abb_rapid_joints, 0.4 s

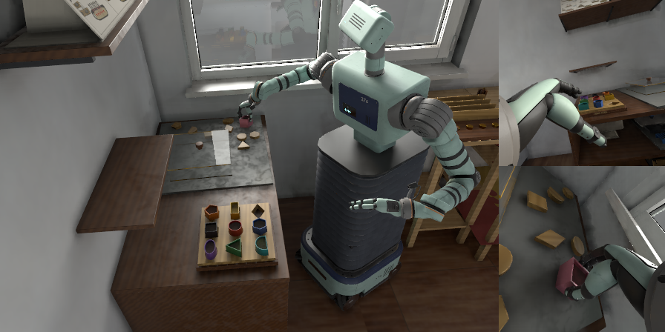R joints -35 51 29 119 49 -85 97, 237 -601 58, 0 0 -100, 37 -93 0, 42, tips 13 11 105, 20 65 106, 5 65 106. L joints -24 19 24 135 117 -67 -8, 308 248 163, 27 -74 -62, -84 14 -53, 81, tips 13 10 103, 18 -89 104, 3 -90 105. Torso joints 204. Base. Camera 1007 753 1005, -38 -67 -63, -84 53 -6
T_ROB_R: MoveAbsJ [-35.2,50.7,28.7,118.7,49.5,-84.8,96.9], vmax, fine, tool0;
T_ROB_R: g_MoveTo 41.7;
T_ROB_R: Set_thumb [13.2,10.9,105.0];
T_ROB_R: Set_index [19.9,65.1,105.5];
T_ROB_R: Set_middle [5.1,65.3,106.0];
T_ROB_L: MoveAbsJ [-24.3,19.4,23.9,135.3,116.6,-67.1,-7.7], vmax, fine, tool0;
T_ROB_L: g_MoveTo 80.6;
T_ROB_L: Set_thumb [12.8,10.3,103.3];
T_ROB_L: Set_index [17.8,-89.0,104.3];
T_ROB_L: Set_middle [3.4,-89.5,105.2];
Set_torso [203.8];
Set_base [0.0,0.0,0.0];

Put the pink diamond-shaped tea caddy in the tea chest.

T_ROB_R: MoveAbsJ [-35.3,50.7,28.8,118.9,49.6,-84.9,97.0], vmax, fine, tool0;
T_ROB_R: g_MoveTo 19.3;
T_ROB_R: Set_thumb [14.1,34.2,99.3];
T_ROB_R: Set_index [19.1,50.9,102.8];
T_ROB_R: Set_middle [5.1,50.8,101.2];
Set_base [-0.2,-0.1,0.0];
